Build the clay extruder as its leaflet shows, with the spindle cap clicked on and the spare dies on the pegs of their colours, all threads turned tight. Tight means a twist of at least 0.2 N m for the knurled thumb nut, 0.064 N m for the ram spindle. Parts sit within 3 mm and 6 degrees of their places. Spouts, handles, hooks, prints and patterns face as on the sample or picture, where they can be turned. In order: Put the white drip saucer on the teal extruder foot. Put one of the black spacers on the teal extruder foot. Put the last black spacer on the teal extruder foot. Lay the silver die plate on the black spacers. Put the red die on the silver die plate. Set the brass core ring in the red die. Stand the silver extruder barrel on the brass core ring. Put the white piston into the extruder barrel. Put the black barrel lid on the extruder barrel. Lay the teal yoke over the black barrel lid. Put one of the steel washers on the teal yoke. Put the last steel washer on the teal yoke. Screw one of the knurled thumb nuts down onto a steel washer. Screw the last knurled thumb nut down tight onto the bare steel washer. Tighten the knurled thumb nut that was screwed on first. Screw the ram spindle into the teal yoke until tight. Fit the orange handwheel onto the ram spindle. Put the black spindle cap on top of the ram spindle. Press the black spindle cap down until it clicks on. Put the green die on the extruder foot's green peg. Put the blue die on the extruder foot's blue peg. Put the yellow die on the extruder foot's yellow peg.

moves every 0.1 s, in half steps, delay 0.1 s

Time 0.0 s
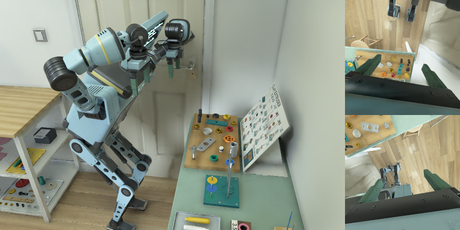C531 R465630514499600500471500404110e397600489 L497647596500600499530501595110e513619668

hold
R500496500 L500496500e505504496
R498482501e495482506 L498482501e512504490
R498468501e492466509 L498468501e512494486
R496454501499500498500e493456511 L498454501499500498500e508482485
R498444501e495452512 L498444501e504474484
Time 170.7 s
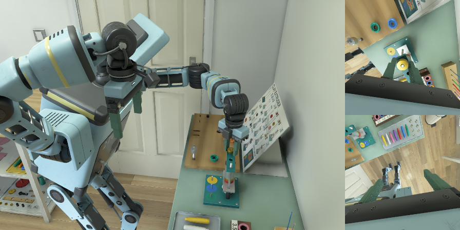C531 R469602406499600500471500404110e398570386 L552681475500600500568500427033e526630548

hold
L500500500500500500467
hold
hold
hold
L500500500500526500500
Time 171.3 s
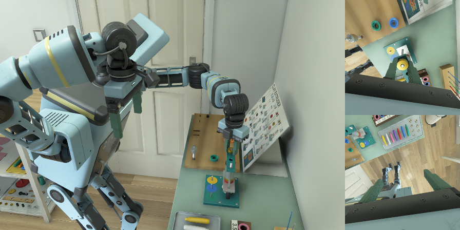C531 R469602406499600500471500404110e398570386 L552681475500600500570500428027e526630548

L500500500500570500500
L500500500500600500500
L500500500500610500500
L500500500500612500500
L500500500500612500500
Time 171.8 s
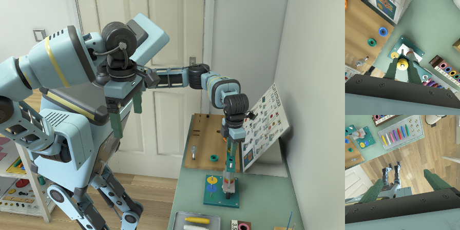C531 R469602406499600500471500404110e398570386 L552681475500600500513500401027e526631547

L500500500500612500500
L500500500500612500500
L500500500500612500500
L500500500498612499500
L500500500498612499500
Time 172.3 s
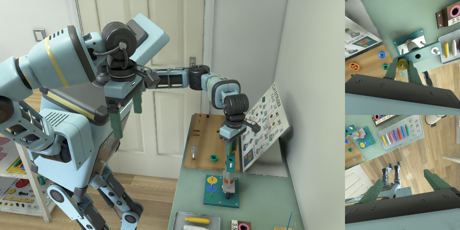C531 R469602406499600500471500404110e398570386 L552681475500600500422500438027e526632547

L500500500500612500500
L500500500500612500500
L500500500500612500500
L500500500500612500500e498494499
L500500500500612500500
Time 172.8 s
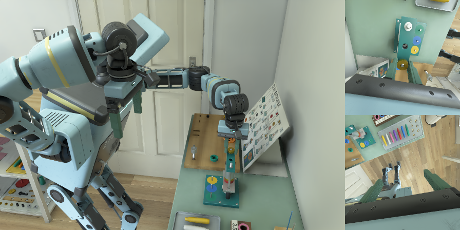C531 R469602406499600500471500404110e398570386 L552681475500600500406500535027e526633547

L500500500500612500500
L500500500500612500500
L500500500500612500500
L500500500500612500500
L500500500500612500500
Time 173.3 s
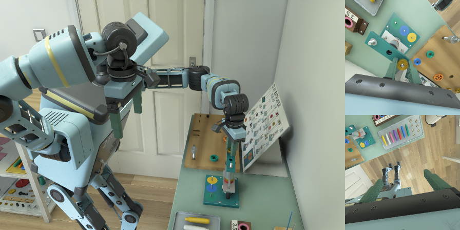C531 R469602406499600500471500404110e398569385 L552681475500600500482500598027e526633547

L500500500500612500500
L500500500499612502500
L500500500499612502500
L500500500500586500500
L500500500498544499500
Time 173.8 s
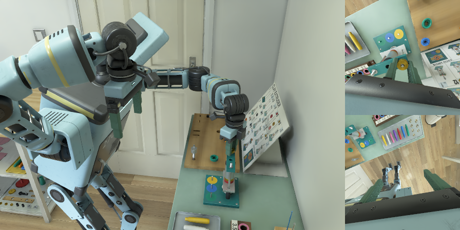C531 R469602406499600500471500404110e398569385 L552681475499600500575500566027e526633547

hold
hold
L500500500500500500510
L500500500500500500508
hold
